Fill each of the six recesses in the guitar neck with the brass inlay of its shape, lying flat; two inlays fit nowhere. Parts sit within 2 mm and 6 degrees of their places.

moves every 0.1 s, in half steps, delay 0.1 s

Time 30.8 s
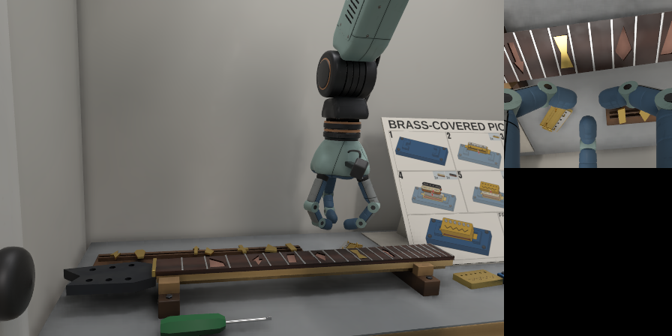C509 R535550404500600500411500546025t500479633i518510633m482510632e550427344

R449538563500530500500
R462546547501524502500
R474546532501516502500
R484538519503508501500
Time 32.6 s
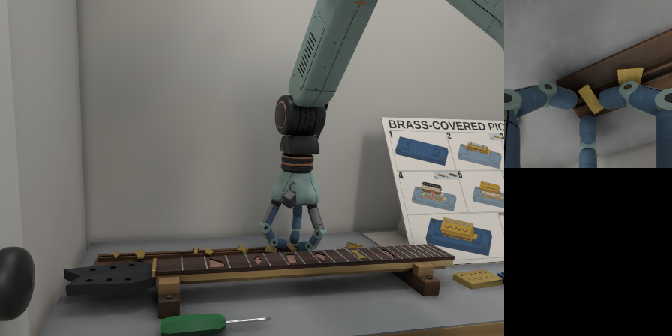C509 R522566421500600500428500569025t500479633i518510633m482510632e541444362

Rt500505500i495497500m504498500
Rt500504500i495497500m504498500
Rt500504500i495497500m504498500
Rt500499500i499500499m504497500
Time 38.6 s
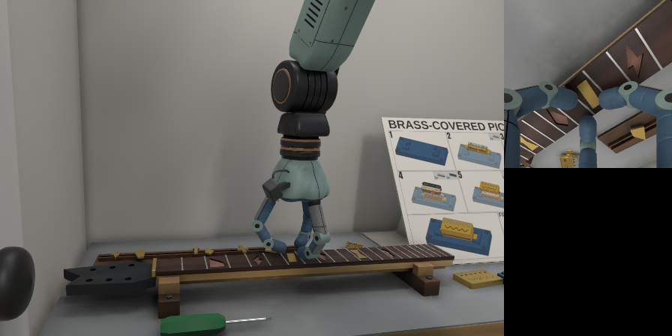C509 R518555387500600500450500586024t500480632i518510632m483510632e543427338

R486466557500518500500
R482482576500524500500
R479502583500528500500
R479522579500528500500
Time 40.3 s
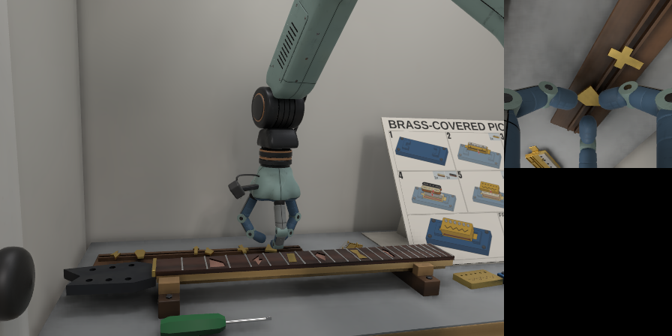C509 R511564416500600500482500598024t500480632i518510632m483510632e537443358

R500512500
R500512500
hold
hold
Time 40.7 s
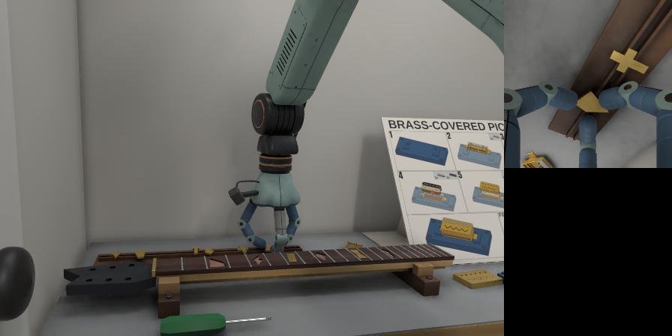C509 R511566416500600500482500598024t500480632i518510632m483510632e536444359

hold
Rt500505500i496498500m504498500
hold
Rt500505500m504498500
Rt500504500i496498500m504497500
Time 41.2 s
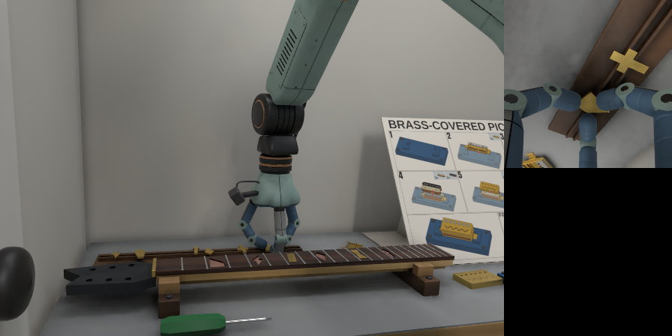C509 R511566416500600500482500598017t500484632i515509632m486508633e536444359

Rt500499500i499500500m501499500
Rt500500499i499499499m501499498
hold
Rt500500499m501500499
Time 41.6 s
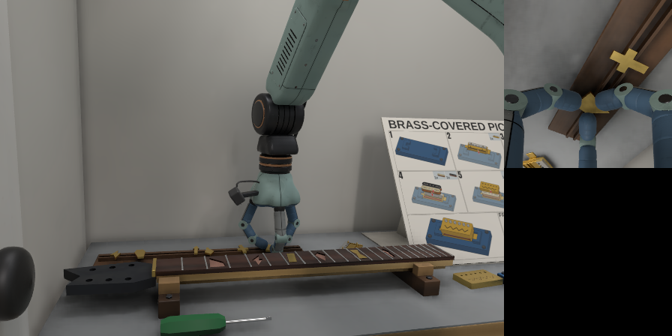C509 R511566416500600500482500598017t500484633i514508633m486508633e536444359

hold
hold
R500492500
R499482498500498500500
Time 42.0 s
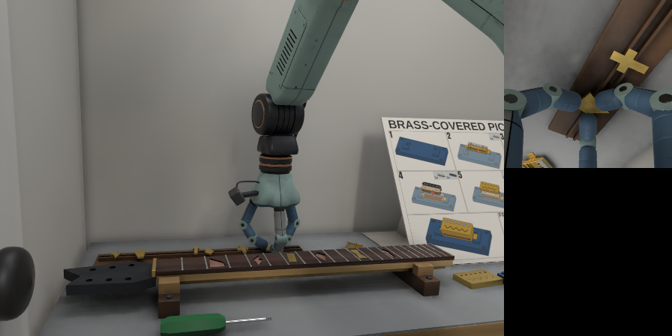C509 R511566416500600500482500598017t500484632i514508632m486508633e536444359

R494468490500496500500
R487458477500494500500
R474452454500488500500
R462452435500482500500
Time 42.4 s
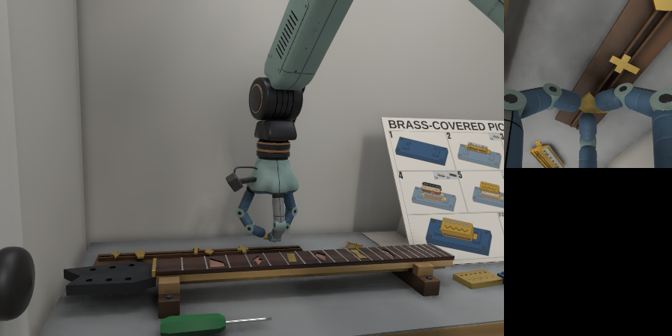C509 R509559412500600500478500597017t500484632i514508632m486508633e537440355

R455460423500476500500m501499500
R454474419500474500500i499500500
R454486421498476501500m501499499
R457494427498480501500
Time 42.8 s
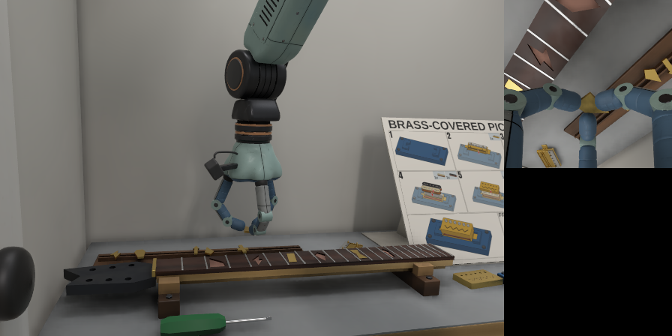C509 R499551395500600501461499592017t500484632i514508632m486508633e536432343

R464500439498486501500
R472504451497490499500i499500499
R480508465500494500500
R485506478
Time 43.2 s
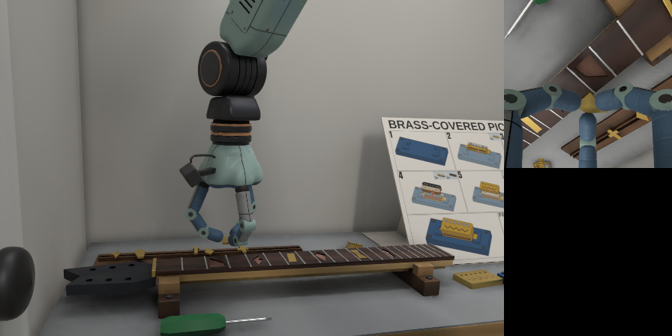C509 R492551383500600500452500588017t500484632i514508632m486508633e534430336

R493504488498500501500
hold
hold
hold
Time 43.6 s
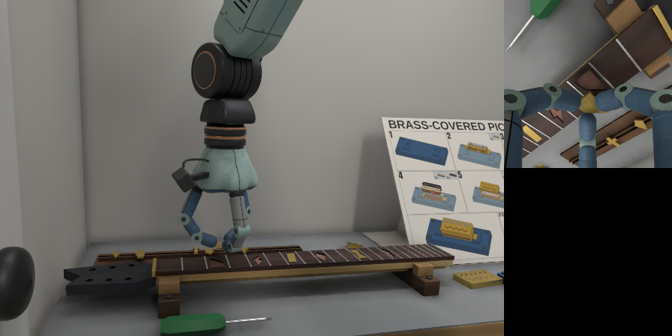C509 R491552381500600500451500587017t500484632i514508632m486508633e533430335

hold
R494508490500498500500
R488516481
R490518485
R495516493
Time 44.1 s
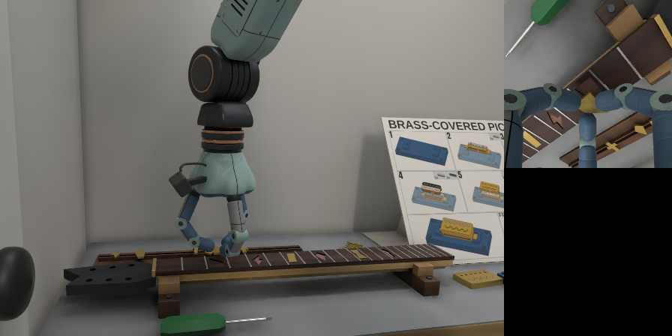C509 R490554379500600500451500587017t500484632i514508632m486508633e532430335

R499514498500498500500
R500510500
R500504500
hold
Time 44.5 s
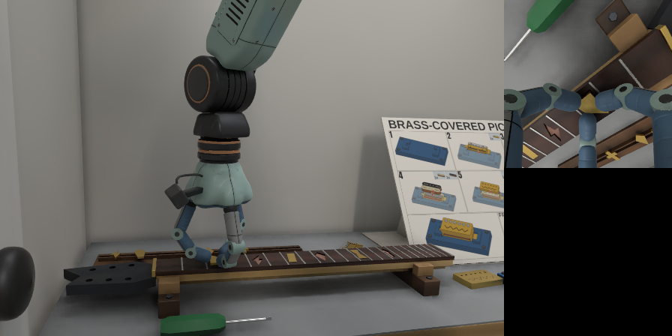C509 R489557378500600500450500587017t500484632i514508632m486508633e530431336

hold
Rm500499500
Ri499500500m501500500
Rt500498500i502501500m498501500
Rt500496500i504502500m497502500
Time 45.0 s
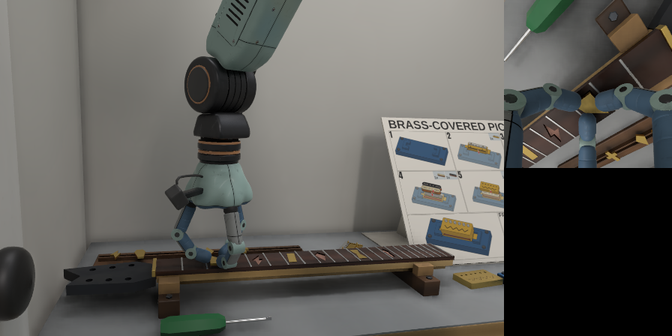C509 R489557378500600500450500587017t500484632i514508632m486508633e530431336

Ri503502500m496502500
Ri502501500
Rm499501500
hold
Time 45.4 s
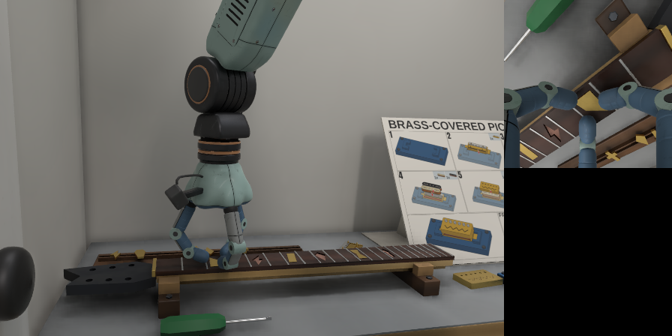C509 R489557378500600500450500587025t500480632i517510632m482510633e530431336

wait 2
R490486506500496500500t500501500i499499500m502499499
R475472514500490500500
R454468526500474500500
R433472537500456500500t500501500
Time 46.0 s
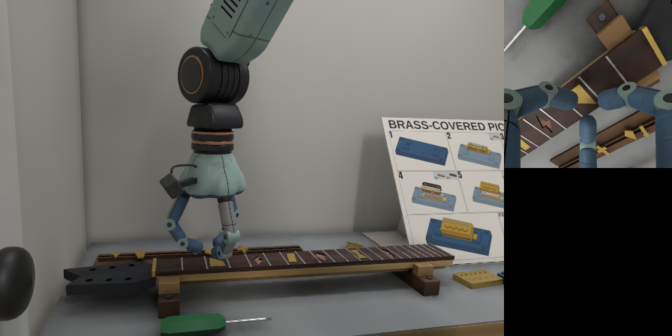C509 R485553380500600500445500583023t500480632i517510632m484509632e530431336

R416482548500438500500t500499500m500500501
R406494551500426500500t500501500i499500500m501500500
R403506555500418500500
R407518553500418500500t500501500
